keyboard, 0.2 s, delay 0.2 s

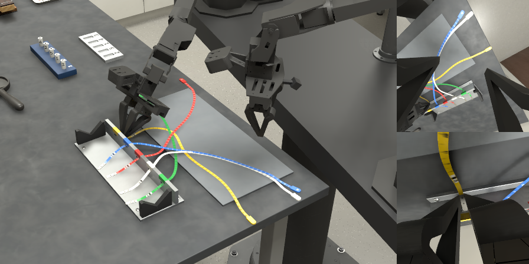R -162 835 1143, -46 79 -41, 67 0 -75, 6. L 128 680 971, -1 100 0, -26 0 -97, 65. Camera 859, 0 59 81, 100 -1 0

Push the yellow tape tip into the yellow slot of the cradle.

R> x1
